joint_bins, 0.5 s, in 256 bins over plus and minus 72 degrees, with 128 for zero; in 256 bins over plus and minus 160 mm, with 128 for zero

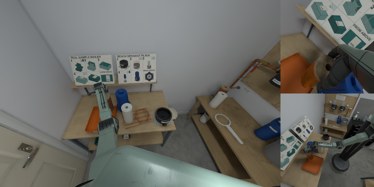R joints 51 47 54 -5 -64 8, 585 -608 302, 0 0 -100, 53 -85 0, 103, tips 20 -4 148, 28 117 150, 5 119 150, -16 111 145. Torso joints 799. Base. Head -75 46. Camera 53 -79 1020, 19 -67 -72, -96 -27 0

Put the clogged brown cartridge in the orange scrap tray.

128 127 116 127 141 129 195 129 127 128 128 128 128 128 128 128 128 128 128 128 128 128 128 128 128
